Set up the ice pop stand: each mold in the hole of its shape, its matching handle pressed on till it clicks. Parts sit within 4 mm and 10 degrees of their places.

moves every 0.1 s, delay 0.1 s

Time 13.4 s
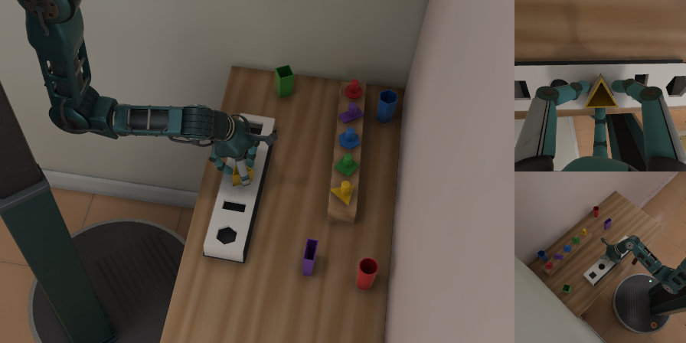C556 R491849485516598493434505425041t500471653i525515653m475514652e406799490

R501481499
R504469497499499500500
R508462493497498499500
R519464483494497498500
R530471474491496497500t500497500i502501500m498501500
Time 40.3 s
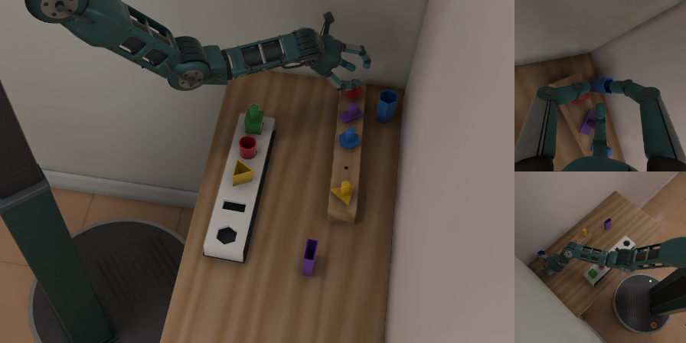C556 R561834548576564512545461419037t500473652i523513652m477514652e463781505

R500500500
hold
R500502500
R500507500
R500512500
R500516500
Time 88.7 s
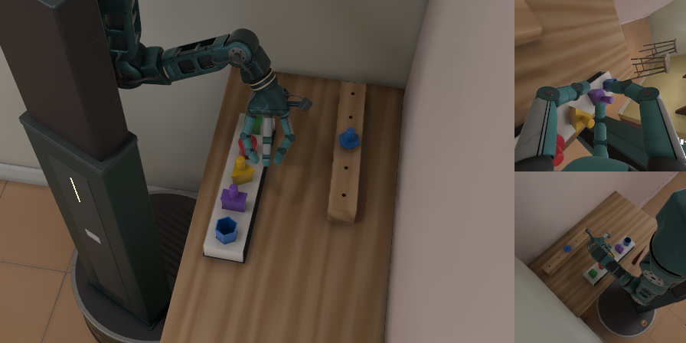C556 R508825478498566425413462469036t500473652i522513652m477513653e429799521

R546505531502486500500
R546505530502486500500
R546506530502486500500
R546506530501487499500
R546505530502486499500
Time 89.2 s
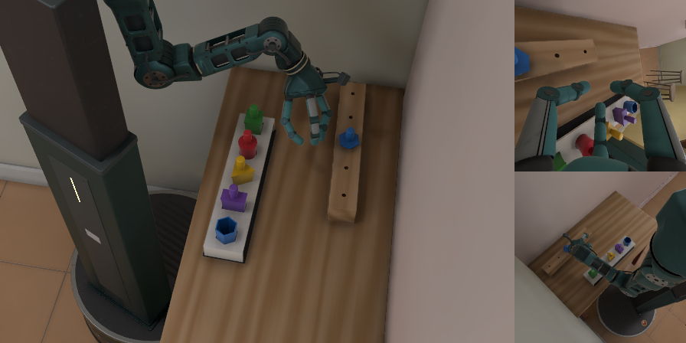C556 R533828495516568428424462447036t500473652i523513653m477513653e445799521

R545505530502486500500
R540507527502488500500
R533509522501490500500
R521510513501493499500
R510510507
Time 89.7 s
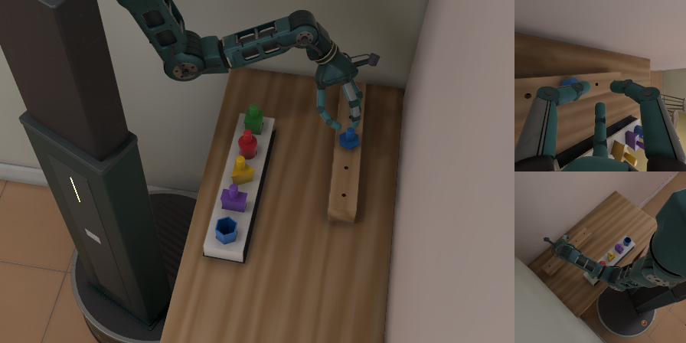C556 R555832508531569434437463432036t500473652i523513653m477513653e460796524

R502507502
hold
hold
hold
R500507500
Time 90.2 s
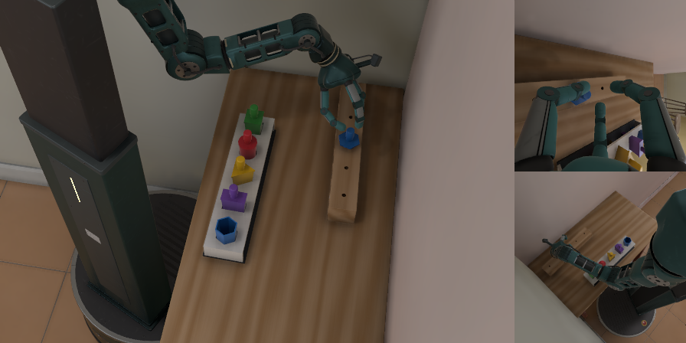C556 R556834509532569435437464431036t500473652i523513653m477513653e461795524

R500513500
R500516500
R500516500t500502500i497499500m503499500
R499514500500499500500t500508500i493496500m507496500
R499511500t500511500i490494500m510494500
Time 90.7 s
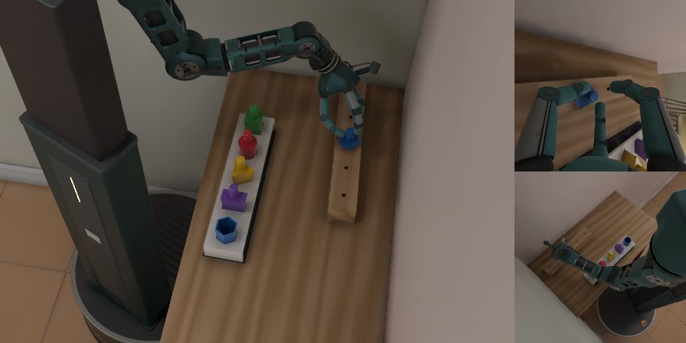C556 R556841509532569435437464431034t500474652i522513653m478513653e461795524

R500506500t500504500i498499499m502499499
R500503500t500503498i494496497m506496497
Rt500506496i491495494m510494494
Rt500510495i487493493m514492493
R500498500t500509496i491495495m512493494
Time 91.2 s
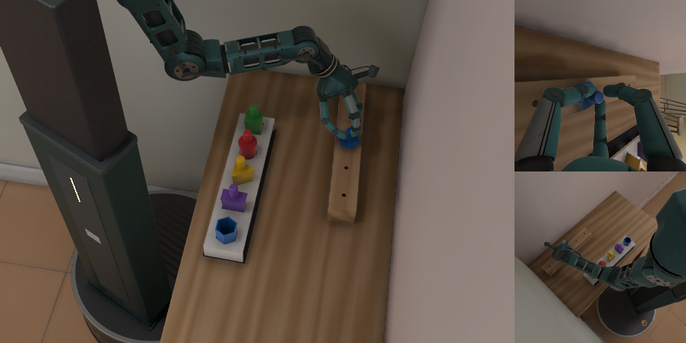C556 R556844509532569436438464430015t500482651i510506649m485509651e461795524

R500490500i495497498
R500480500t500507497i498499499m509494495
R500471500t500506498i500499500m507495497
R500464500
R499459498t500506498i499499500m507495497
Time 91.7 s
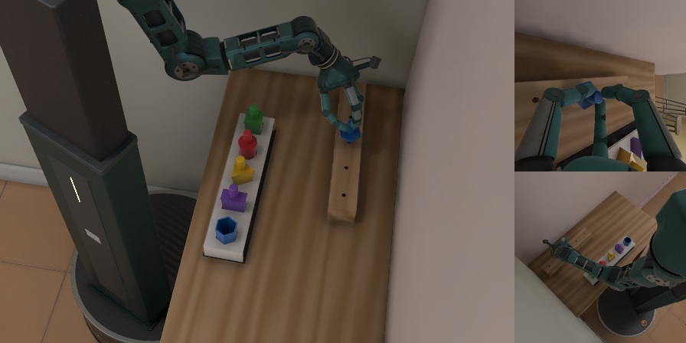C556 R556834509533569436438464430015t500481651i509505649m485509652e461795524

R495457495500501501500
R483464484500502501500i498498499m508494496
R470474473500504500500t500507497i496497498m509493495
R460487465500504500500t500509496i495496497m511493494
R457495462499504500500i495496497m511492494
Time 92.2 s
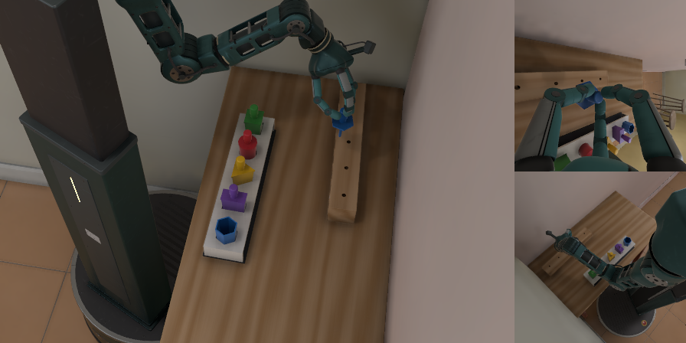C556 R547817501530570435436465432014t500481652i509505649m485509652e459796522

R457499462499505500500i495496497m511492494
R457500462499505500500i495496497m511492494
R457500462500505500500i495496497m511492494
R457499462500505501500i495496497m510492494
R458499462499504501500t500507497i497497498m508493496
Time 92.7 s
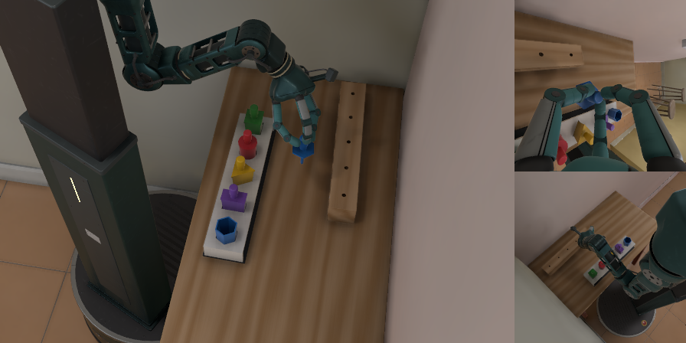C556 R524816481526570433431465437014t500482652i508505649m485509652e440799520

R457499462499504500500t500508496i496496497m510492495
R457499462499505500500t500507497i497497498m508493496
R457499462500505500500t500506497i499498498m507493496
R458499462500505501500t500507497i497497498m508492495
R458500462499505501500t500506497i498497498m507493496
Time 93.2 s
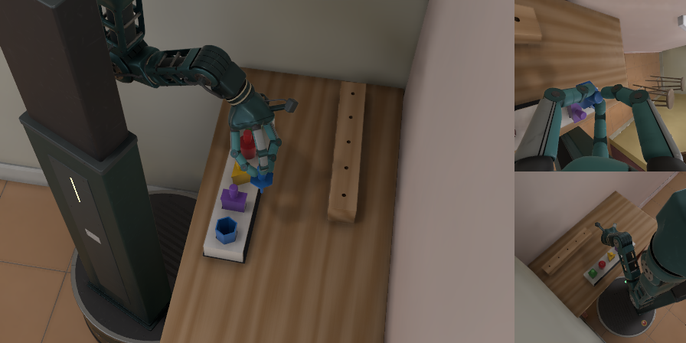C556 R501815461521570432426465442014t500482651i509505648m485509652e429798525

R462502466499504500500t500507497i497497498m508492495
R468504471500503500500t500508496i496496497m509491494
R479507481500503501500t500507497i497496498m508492495
R489510490t500506498i499498499m505493497
R496508497i499498499m505493497
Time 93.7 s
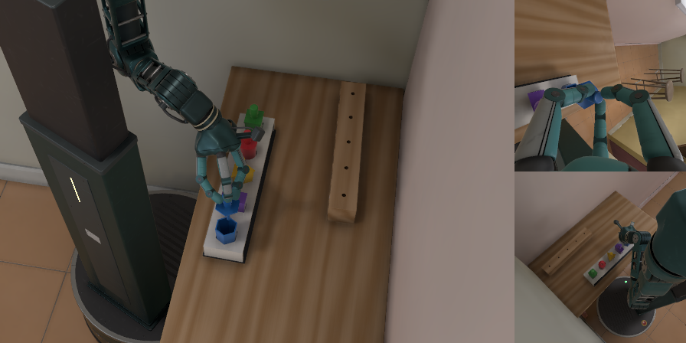C556 R485817447516570430424464446014t500482651i509505648m485509652e431798529

Ri499498499m505493497
Ri499497499m505493496
Ri499497499m505493496
R500501500t500506497i499497499m505493496
R499509500501501500500i499497499m505493497
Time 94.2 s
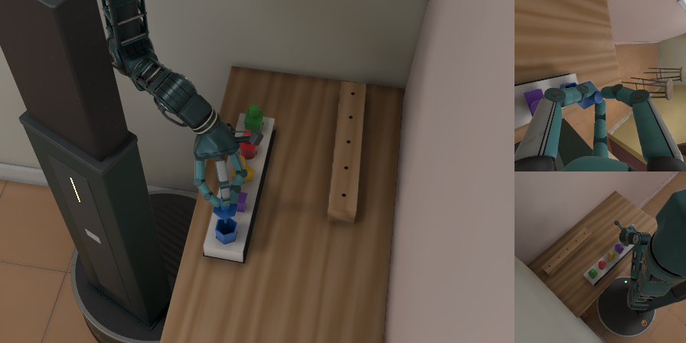C556 R484819447516570430423464447014t500481652i509505649m485509652e431798530

R499518500i499497499m505493497
R500527499501502499500i499497499m505493497
R500533500i499497499m505493497
R500529501i499497499m505493497
R500521500t500507497i498496498m507492496
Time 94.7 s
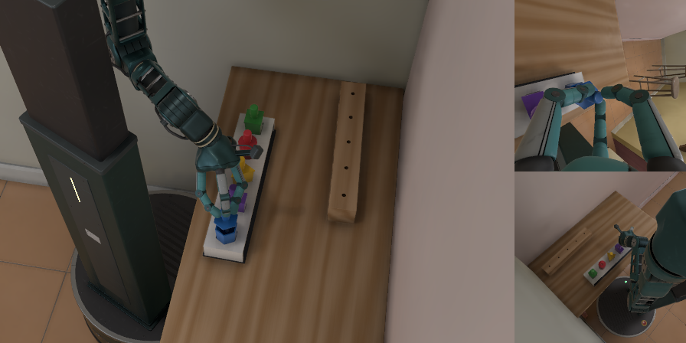C556 R484831446515571431422465448014t500482651i509505649m484509652e429798533

R500515500i499497499m505492497
R499513501t500506497i499497499m505492497
R499513501i499497499m505492497
R499513502501500500500t500507497i498497498m506492496
R499516502i496495497m507491496
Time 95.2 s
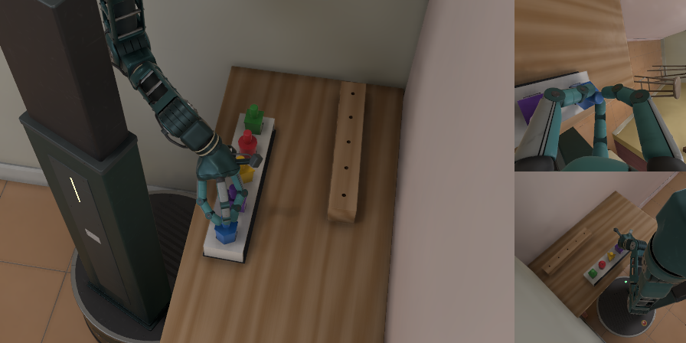C556 R484838446515570430422465448014t500482651i510506649m485509652e428797534

R499518502i494494496m508491496
R499515502t500508497m512493494
Ri493496497
hold
hold
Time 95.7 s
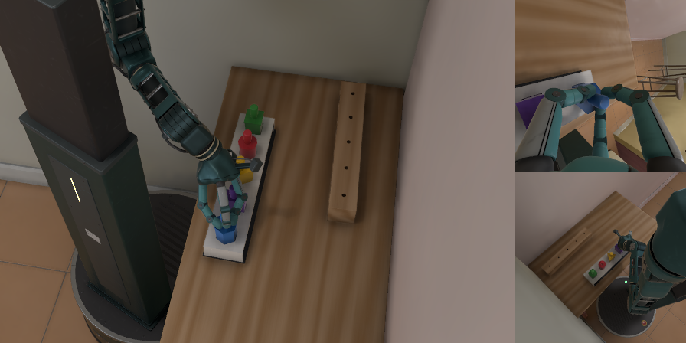C556 R484841446515570431422466448011t500484650i509505648m486508651e428797535

R500502501
R500501500t500505498i497498498m509495495
Rt500502500i499499500m503498499
R500501500t500499500i501500500m499500500
Ri501501500m499501500
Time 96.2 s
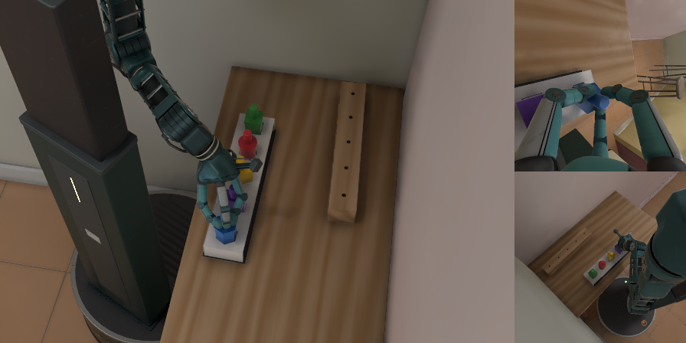C556 R484841446515571431422466448012t500484650i509505649m486508651e429797534

Rt500498500i502501500m498501500
Rt500497500i503501500m498501500
Rt500492501i508504501m494504501
Rt500489502i510506502m492505501
Rt500487503i509505503m490506502
Rt500487503i507504502m490506502
